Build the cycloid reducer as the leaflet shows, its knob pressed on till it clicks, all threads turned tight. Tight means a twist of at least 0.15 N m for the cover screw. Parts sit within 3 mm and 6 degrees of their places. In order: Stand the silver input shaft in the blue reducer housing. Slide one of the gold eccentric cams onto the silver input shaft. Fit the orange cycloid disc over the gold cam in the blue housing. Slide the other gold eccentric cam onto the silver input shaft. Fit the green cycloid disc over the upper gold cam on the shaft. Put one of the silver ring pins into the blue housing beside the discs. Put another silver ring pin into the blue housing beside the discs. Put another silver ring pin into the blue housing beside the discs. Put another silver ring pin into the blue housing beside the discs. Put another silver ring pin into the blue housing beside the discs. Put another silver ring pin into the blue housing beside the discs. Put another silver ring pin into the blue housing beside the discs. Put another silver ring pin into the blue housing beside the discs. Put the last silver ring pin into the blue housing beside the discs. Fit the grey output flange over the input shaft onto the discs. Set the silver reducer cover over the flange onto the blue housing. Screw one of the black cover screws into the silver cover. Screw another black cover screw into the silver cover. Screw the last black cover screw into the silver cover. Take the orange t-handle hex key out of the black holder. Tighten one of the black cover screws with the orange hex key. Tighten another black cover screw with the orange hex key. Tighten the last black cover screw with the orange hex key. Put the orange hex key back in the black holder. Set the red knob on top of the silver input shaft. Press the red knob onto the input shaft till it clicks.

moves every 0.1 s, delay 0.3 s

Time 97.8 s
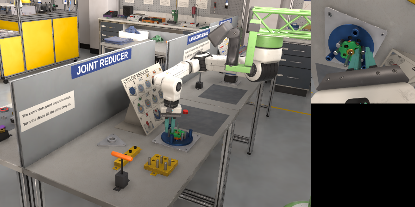C521 R526666590500600500400500494017e567596661

hold
hold
hold
R501491500
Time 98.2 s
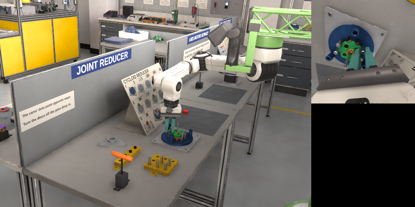C521 R526666591500600500400500494017e568596661

R500482499500499500505
R499474495500496500500
R498471488500493500500
R497474472500491500500
R495480457500489500500
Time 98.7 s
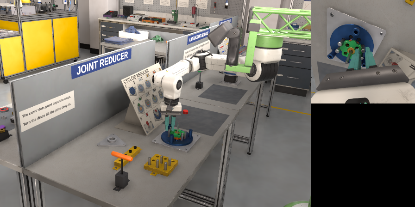C521 R526663590500600500400500494017e567594661

R494486447500489500500
R494490446500490500500
R493493445500491500500e464500456
R493495445500492500500e467503453
